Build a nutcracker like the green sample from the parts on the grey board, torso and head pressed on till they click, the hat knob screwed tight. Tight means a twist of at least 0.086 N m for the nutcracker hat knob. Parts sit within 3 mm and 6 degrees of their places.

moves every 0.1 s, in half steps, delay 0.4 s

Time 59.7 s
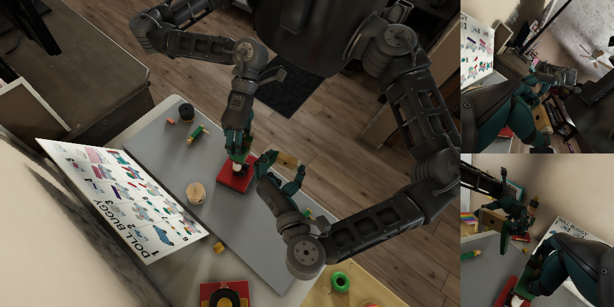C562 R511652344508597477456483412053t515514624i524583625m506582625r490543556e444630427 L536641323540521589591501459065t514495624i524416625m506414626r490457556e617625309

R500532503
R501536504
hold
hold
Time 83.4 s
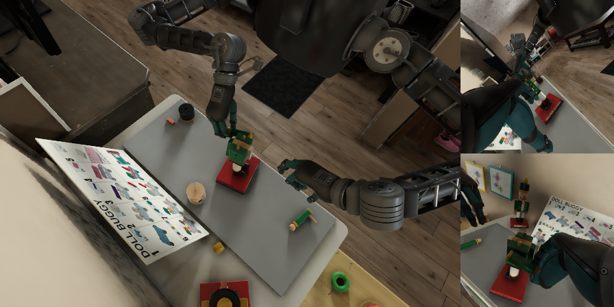C562 R504660358525595483449498414012t515532624i523559625m508560626r490543556e437638446 L547657316478597511566523428086t515503624i524403625m506403626r490460566e653621324

Rt501508498i500497499m499496499
Rt500499500i500501500m500501500
Rt500497500i500503500m501503500
Rt500496500i500505500m501505500
Rt501494499i500508500m500508499r500498504
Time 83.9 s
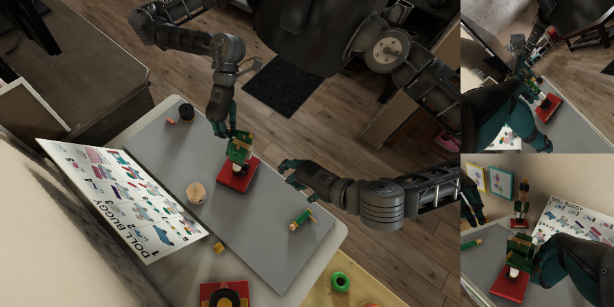C562 R504660358526595483449498414013t515532624i523559625m507560626r490543556e437638446 L548657316478597511566523428086t515503624i524403625m506403626r490460566e653621324

Rt501496499i500505500m499506499r500499505
Rt500499500m499503500r500499505
Ri500500501m499500500r500499505
Rr500499505
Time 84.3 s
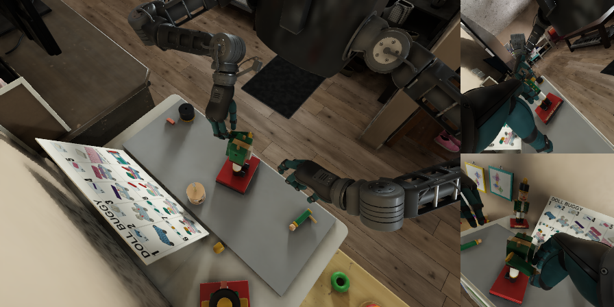C562 R504659358526595483449498414021t514528625i523564625m508564626r490543556e437638446 L548657316478597511566523428086t515503624i524403625m506403626r490460566e653621324

hold
hold
hold
hold
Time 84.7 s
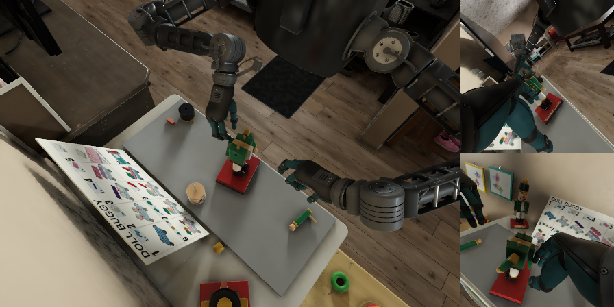C562 R504659358526595483449498414028t515525624i523568625m506569625r490541563e437638446 L548657316478597511566523428086t515503624i524403625m506403626r490460566e653621324

hold
hold
hold
Re507522500
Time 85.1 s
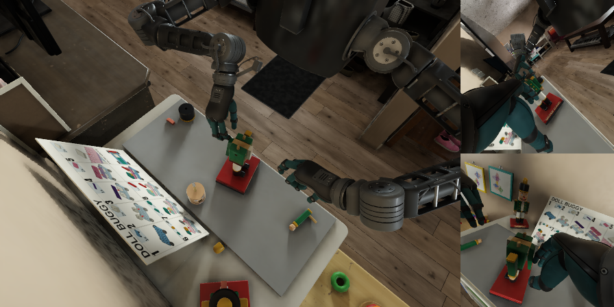C562 R504659358526595483449498414027t515526624i523567626m506568625r490541566e437638446 L548657316478597511566523428086t515503624i524403625m506403626r490460566e653621324

Re519548499
R503500500e529564499
Re535566498
Re538566498
Re541564496
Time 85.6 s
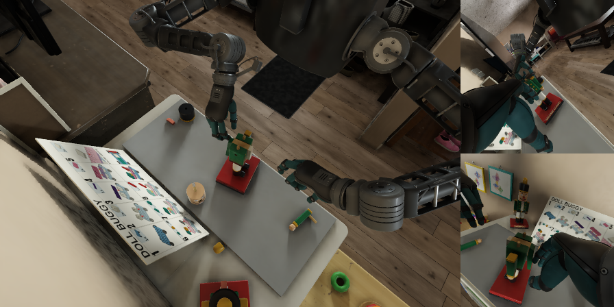C562 R503659358525595483449498414027t515526624i523567626m506568625r490541566e437640446 L547657316478597511566523428086t515503624i524403625m506403626r490460566e653621324

Re544562496
Re548560496
Re554558497
R500500500500502500500e554552497
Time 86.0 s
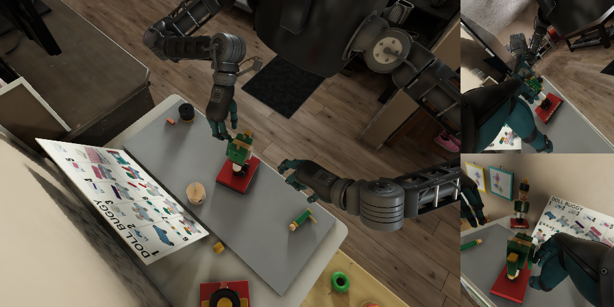C562 R504659358526595483449498414027t515526624i523567626m506568625r490541566e444653446 L547657316478597511566523428086t515503624i524403625m506403626r490460566e653621324

R502498503497506502500e528526498
R507496507492510506500e506506498
R511494512488516511500e499498496
R515492514486522512500
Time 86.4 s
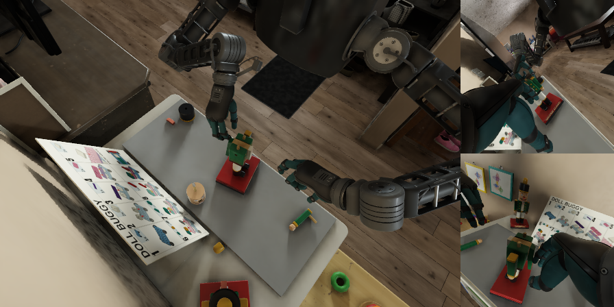C562 R504659358526595483449498414027t515526624i523567626m506568625r490541566e455666445 L547656316478597511566523428086t515503624i524403625m506403626r490460566e653621324

R516490513485524513500
R515490511481526515500
R514490510481526515500e520506479
R515490507480526514500e529512475
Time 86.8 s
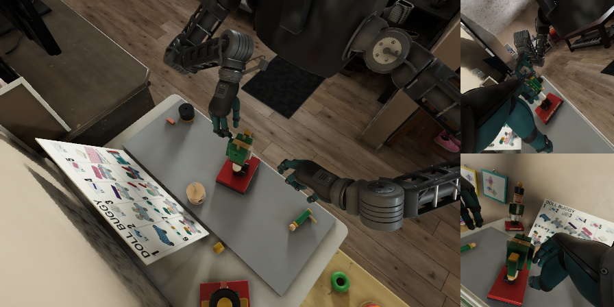C562 R505658360519595475441490420027t515526624i523567626m506568625r490541566e458670444 L547657316478597511566523428086t515503624i524403625m506403626r490460566e653621324

R515492504480526514500e568544489
R514494502481526515500e589560499
R516496501483528514500e587550503
R513496498481528515500e572534498
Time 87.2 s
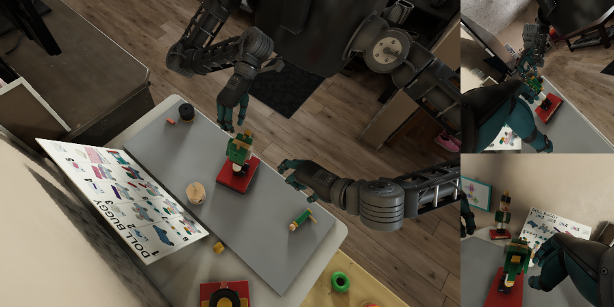C562 R507656362503592460429474434027t515526624i523567626m506568625r490541566e461670441 L547656316478597511566523428086t515503624i524403625m506403626r490460566e653621324

R512494496481528515500e561524497
R514496495483528517500e555520496
R515498494481528515500e550514495
R517498493481526515500e547512494
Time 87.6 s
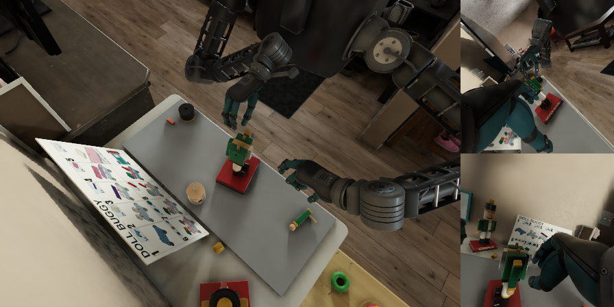C562 R510654362484585449422458454027t515526624i523567626m506568625r490541566e477680439 L548656316478597511566523428086t515503624i524403625m506403626r490460566e653621324

R518498495483522514500e543510495
R517500496486518512500e537506496
R511502495489514508500e528504498
R509502496492512506500e522502497
